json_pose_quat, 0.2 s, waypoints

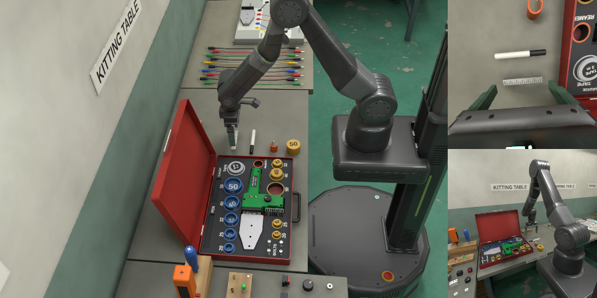R 524 -36 57, 0 0 -100, 0 100 0, 110. Base. Camera 313 1118 1191, 15 -68 -72, -99 -12 -9
{"arm": {"position": [0.524, -0.036, 0.057], "rotation": [0.001, -0.002, -1.000, -0.001], "gripper": 0.110}, "base": [0.000, 0.000, 0.000]}

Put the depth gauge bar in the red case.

{"arm": {"position": [0.524, -0.035, 0.038]}}
